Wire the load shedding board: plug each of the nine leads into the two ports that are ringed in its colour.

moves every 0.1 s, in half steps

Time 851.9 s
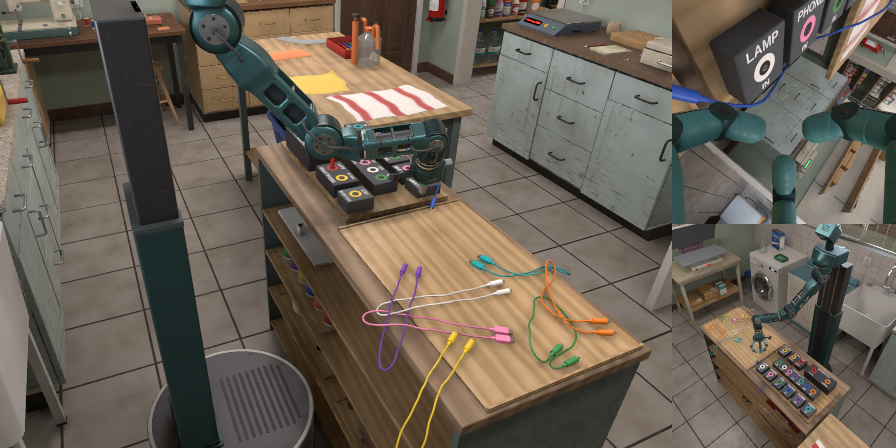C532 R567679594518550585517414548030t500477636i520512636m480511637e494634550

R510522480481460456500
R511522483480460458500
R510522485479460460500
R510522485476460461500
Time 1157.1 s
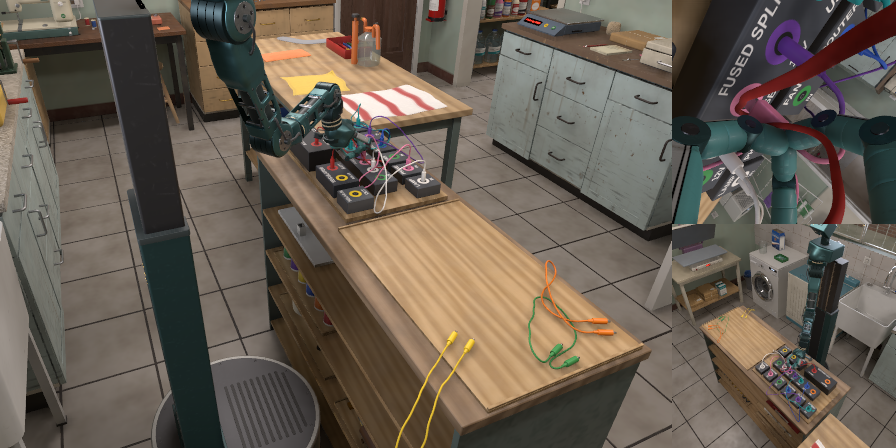C532 R524684640566563540554422532000t500494634i509505637m491505637e461642566

R511506500
R513508501
R511506500
R509504499
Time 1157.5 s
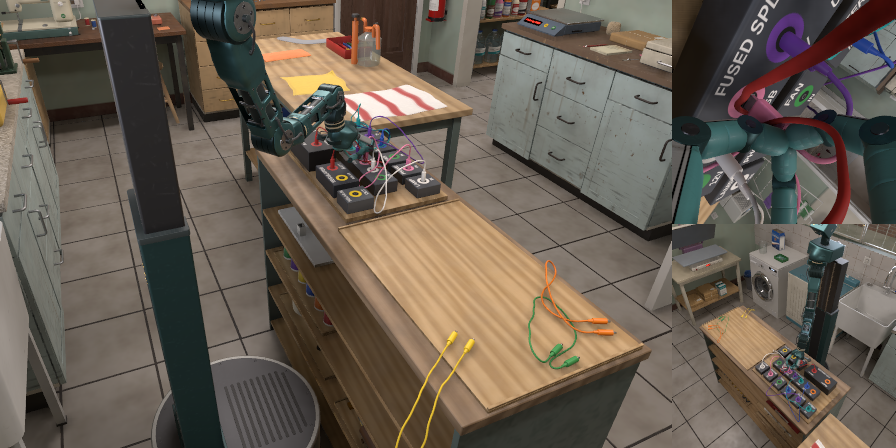C532 R526685640566563541554422532000t500495634i509505637m491505637e462641566

R507504498
R503506499
R497506501
R497508501
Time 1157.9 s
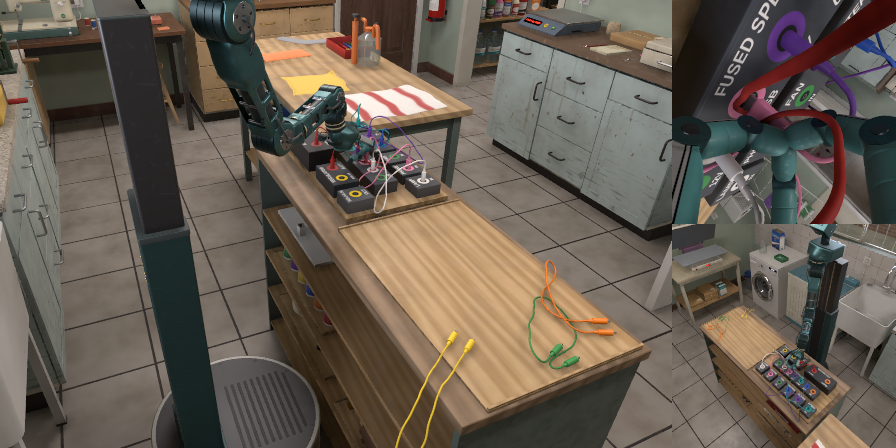C532 R526685640567563541554422532000t500495634i509505637m491505637e462641566

R498508499
R498508499
hold
hold
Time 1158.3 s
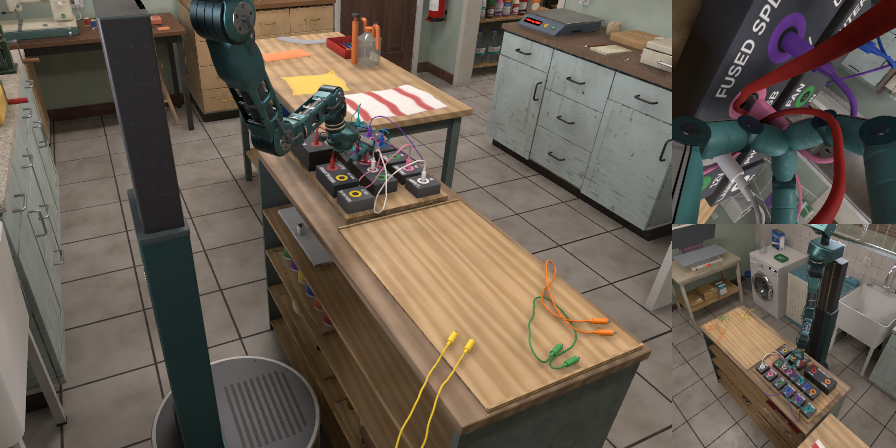C532 R526686640567563541554422532000t500495634i509505637m491505637e462641567

R494514498497500501500t500511491i479488480m521488480
R491520495497500503500t500514489i476486475m524486475
R491526495t500514488
R495528496m525486474
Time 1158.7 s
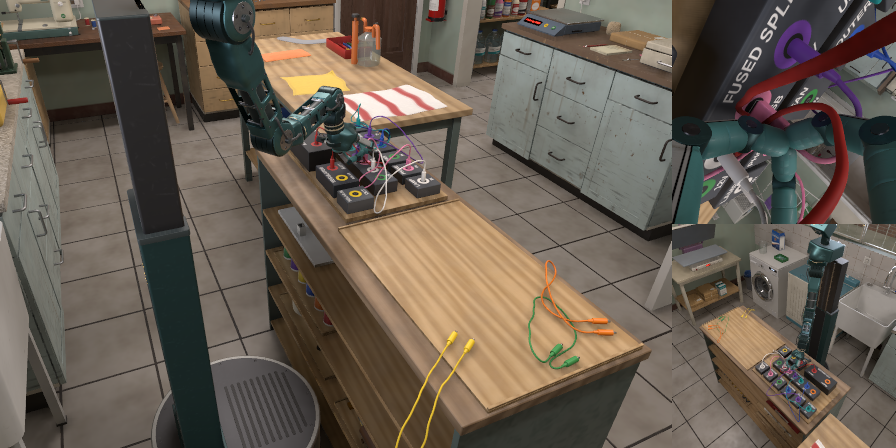C532 R525687640566563541554422532000t500495633i509505637m491505637e462641566

R498526495i475486474
R498522493
R498514493
R498504495
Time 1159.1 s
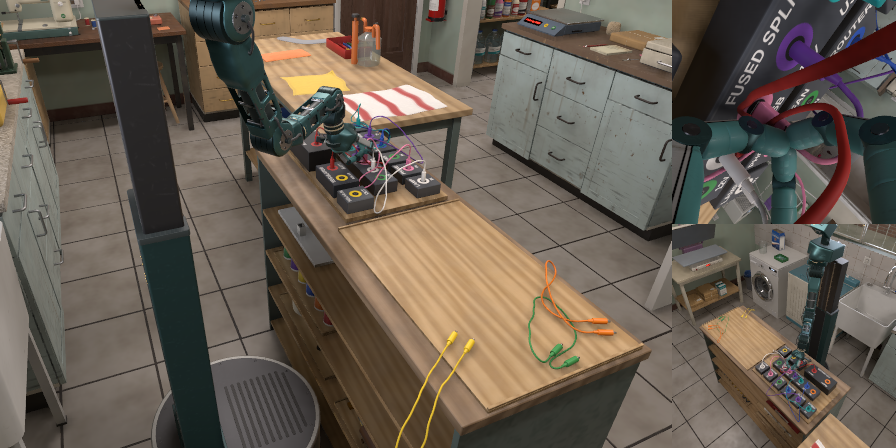C532 R525687640566564540555423532000t500495633i509505637m491505637e462641566

R500502496
hold
hold
hold
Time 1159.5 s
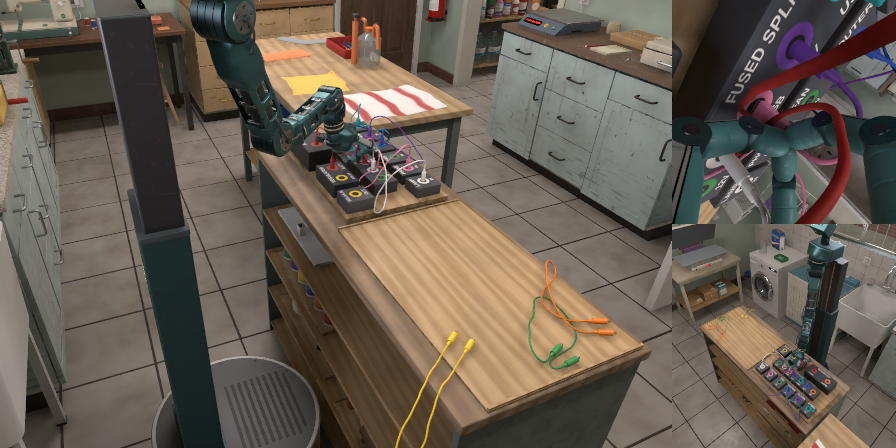C532 R525687639566564540555423533000t500495634i509505637m491505637e462641566

hold
hold
hold
hold
